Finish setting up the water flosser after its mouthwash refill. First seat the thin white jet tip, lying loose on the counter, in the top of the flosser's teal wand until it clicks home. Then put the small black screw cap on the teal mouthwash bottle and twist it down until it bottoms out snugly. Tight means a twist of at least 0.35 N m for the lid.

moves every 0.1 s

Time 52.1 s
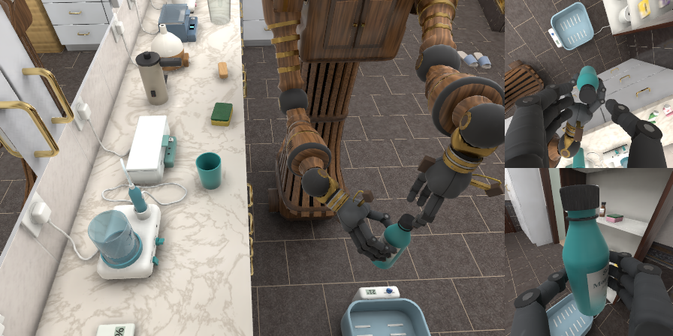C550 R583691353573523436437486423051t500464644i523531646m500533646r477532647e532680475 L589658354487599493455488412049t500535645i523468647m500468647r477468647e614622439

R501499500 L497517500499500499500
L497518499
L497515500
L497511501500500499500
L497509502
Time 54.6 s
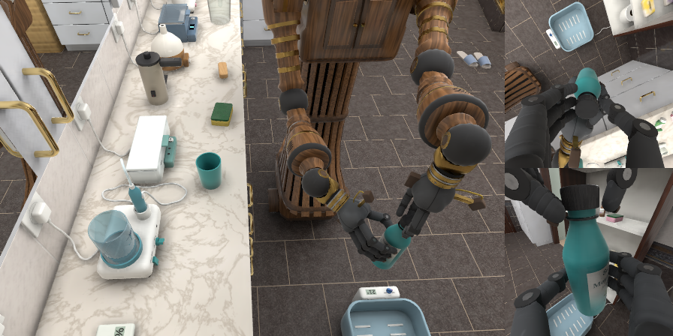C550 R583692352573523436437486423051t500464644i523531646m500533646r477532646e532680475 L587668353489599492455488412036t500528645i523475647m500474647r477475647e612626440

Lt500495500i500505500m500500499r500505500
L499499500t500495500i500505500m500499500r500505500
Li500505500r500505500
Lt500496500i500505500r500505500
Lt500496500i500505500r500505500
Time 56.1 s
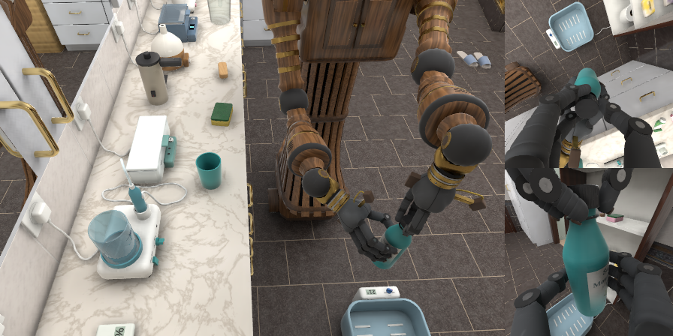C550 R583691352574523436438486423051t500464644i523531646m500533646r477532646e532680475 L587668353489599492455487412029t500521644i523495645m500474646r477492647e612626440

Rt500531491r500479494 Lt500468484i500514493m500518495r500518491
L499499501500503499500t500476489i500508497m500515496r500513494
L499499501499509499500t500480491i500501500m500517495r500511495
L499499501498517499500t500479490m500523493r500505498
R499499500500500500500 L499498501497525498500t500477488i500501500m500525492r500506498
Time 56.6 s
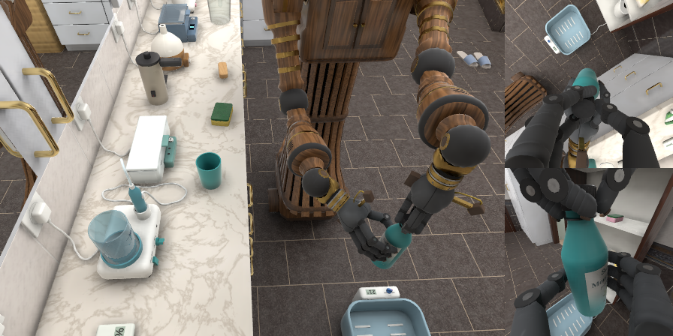C550 R583692353573523436438486423051t500463645i523530646m500532646r477531646e532680475 L587669353489599492439487422027t500516643i523502642m500471647r477499644e612625440

L500498501496533497500t500475487i500503499m500526492r500506497
R500499501 L499498501495541497500t500474486m500527491r500508496
R499499500 L498499501494546497500i500503499
Rt500533490i500482495r500481495 L498499501494549496500m500528491r500508497
L499499501494550496500t500480490i500500501m500525492r500504499
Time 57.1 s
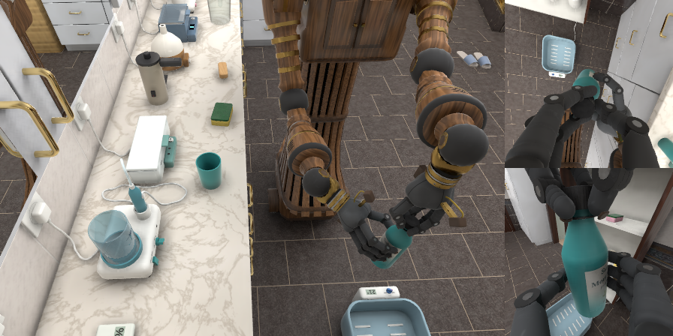C550 R583691352573523436438485423051t500463645i523530646m500532646r477531646e532680475 L586669353489599492402488485026t500515643i523502643m500471647r477499644e612625441

L500499502494550496500t500483493i500498501m500523493r500501500
R500499502 L501499502494550496500t500480491i500501500m500525492r500503499
L501499502494550496500t500477488i500503498m500527491r500505497
L502499501494550496500t500474486i500505497m500528490r500507496
L502499501494551496500i500504498r500507497
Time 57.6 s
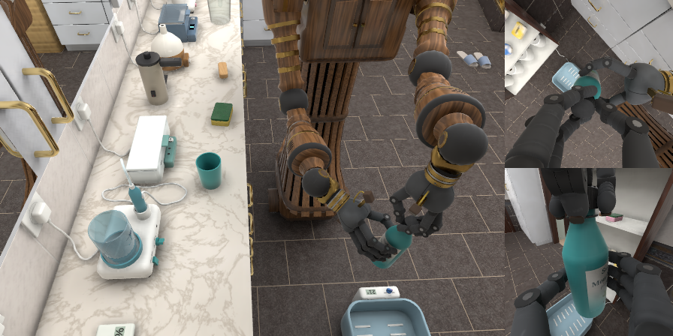C550 R583691352573524436437487423051t500463645i523531647m500532646r477531646e532680475 L586669354489599492439500580026t500515643i523503642m500471647r477499644e612627441

L502499500494551496500i500503499m500529490
L502499500494550496500i500501500
L501498501494550496500
R501498503 L501498500493550496500
R502499502 L502499499493550496500
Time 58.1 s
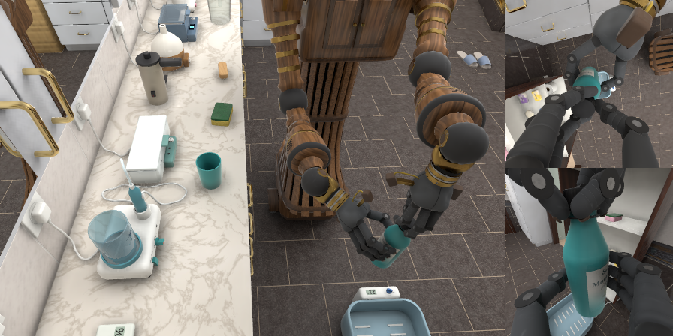C550 R582691352573523436437487423051t500464645i523531647m500532646r477531646e531680475 L587669355489599492522510597026t500515643i523503642m500471647r477499644e612628441

L502500498494550496500
L501499497494550495500
L500498498493550496500
R501499503 L499498499494551496500m500529489r500505498
L499499499494550496500
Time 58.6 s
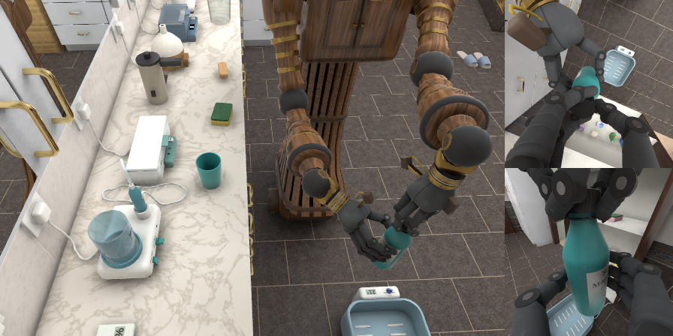C550 R583691352573523436437487423051t500464645i523531647m500532646r477531646e532680475 L588670354489599492596513526026t500515643i523504642m500471647r477499645e613628441

L499498500494549496500
L498498499494548496500i500500501m500530489
R500499502 L498499498494545496500
R500500501 L498499498495541496500
L498499498495538497500
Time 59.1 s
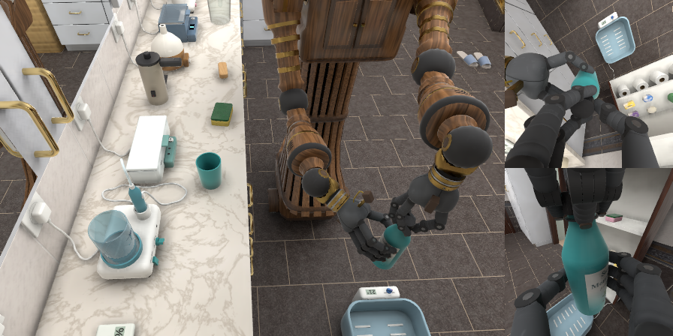C550 R583691352573523435437487424051t500463645i523530646m500532646r477531646e532680475 L588670353489599492583505444026t500514643i523502644m500470647r477501644e613626440

L499498499496535497500i500503498m500532488r500502499
L500498499496532497500
L500498499496529498500
L500498500497525498500i500506497m500534487r500500501
L500498500498517498500
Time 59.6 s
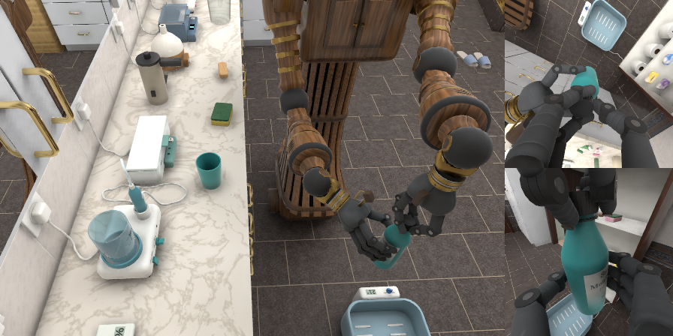C550 R583691352573523435436486424050t500463645i523530646m500531646r477531646e532680476 L587669352489599492544498410026t500513642i523501644m500469647r477503644e613624440

Lr500497502
hold
L500499500499502500500
Li500503499r500499500
Lt500484492i500496503m500526492r500496503
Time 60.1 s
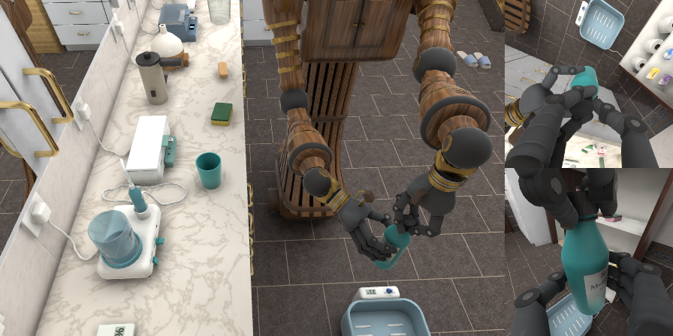C550 R583692352572523435436486424050t500463645i523530646m500531646r477531646e532680476 L587669352488599492542497409026t500512642i523502644m500469647r477501645e613624440

Lt500518500i500487504m500494500r500488503
Lt500517499m500491500
Lt500515499i500489502m500490500r500491500
L500499501t500517500i500489502r500491500
Lt500507501i500488501m500501500r500491500
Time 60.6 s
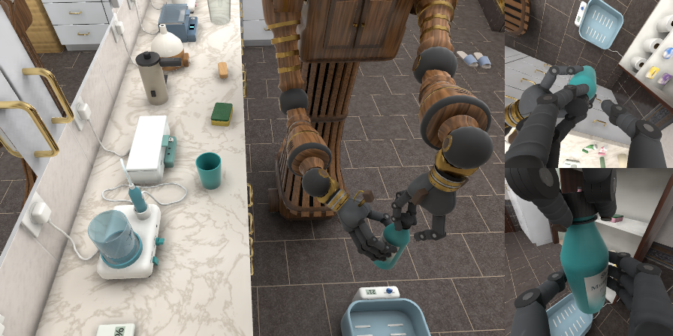C550 R583692353573523436437486423050t500463645i523529646m500531646r477531646e532680476 L588669352489599491541497409054t500530642i523490647m500458647r477490646e613624440

Lt500503501i500488501m500505500r500488501
Lt500499501i500486502m500509500r500485503
hold
hold
Li500486502m500507500r500488502
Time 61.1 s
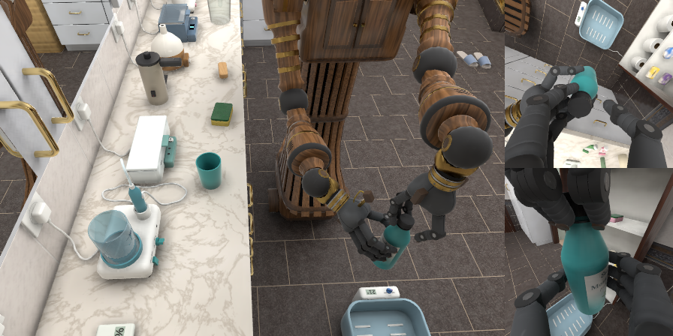C550 R583692352573523436438486423050t500463645i523530646m500531646r477531646e532680475 L587669352489599492540497409049t500531643i523476649m500464647r477475649e613624440

Lt500499500i500493501m500507499r500495501
Li500497500m500507499r500498500
Lm500507499
L500496503
R499498502 L500492505i500501500m500504500r500501500
